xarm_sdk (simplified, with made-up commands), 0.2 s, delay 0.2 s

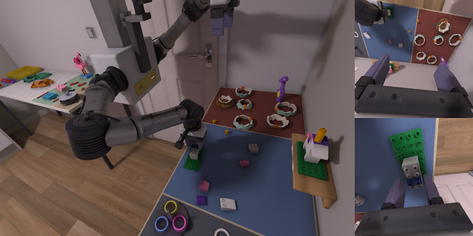R 464 -242 70, 0 2 -100, -100 -6 0, 42. L 523 -46 467, 0 0 -100, 5 100 0, 94. Base. Camera 681 -679 601, -42 66 -62, 89 43 -15
right.set_servo_cartesian([464.4, -242.3, 69.7, 179.9, 1.1, -86.6])
right.set_gripper_position(377)
left.set_servo_cartesian([523.2, -45.6, 466.9, -180.0, -0.2, 177.4])
left.set_gripper_position(850)
base.move(0.0, 0.0, 0.0)

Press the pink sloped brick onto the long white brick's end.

right.set_servo_cartesian([484.8, -282.2, 84.2, 180.0, 0.7, -112.8])
left.set_servo_cartesian([523.3, -45.9, 466.8, -179.9, -0.3, 177.4])
